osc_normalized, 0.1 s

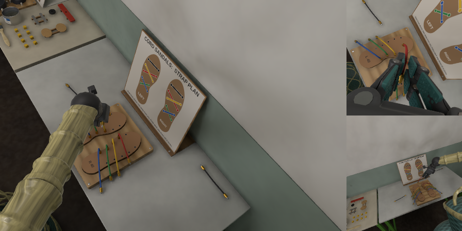R 658 -83 258, 31 36 -88, 77 -64 1, 10. Base. Camera 456 -715 1206, 37 43 -82, 83 -55 8

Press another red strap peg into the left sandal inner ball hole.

[0.025, 0.131, -0.028, 0.052, -0.025, 0.200, 1.00, 0.000, 0.000, 0.000]
